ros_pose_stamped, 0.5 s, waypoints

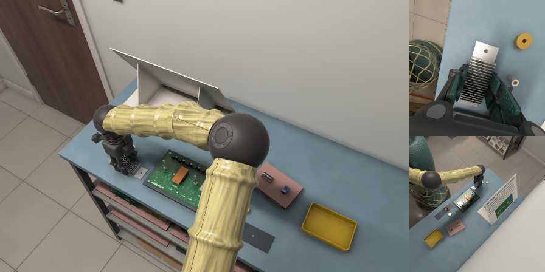R 687 121 23, 0 -1 -100, 95 -30 0, 43. Base. Camera 129 -306 997, 59 15 -79, 22 -98 -3
pose: {position: {x: 0.6868, y: 0.1212, z: 0.0233}, orientation: {x: 0.805, y: 0.593, z: -0.002, w: 0.003}}
gripper: {position: 0.0435}
base: {forward: 0.0000, left: 0.0000, turn_left: 0.000}

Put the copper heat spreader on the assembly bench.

pose: {position: {x: 0.6871, y: 0.1209, z: 0.0280}, orientation: {x: 0.805, y: 0.593, z: -0.002, w: 0.003}}
gripper: {position: 0.0536}
base: {forward: 0.0000, left: 0.0000, turn_left: -0.001}
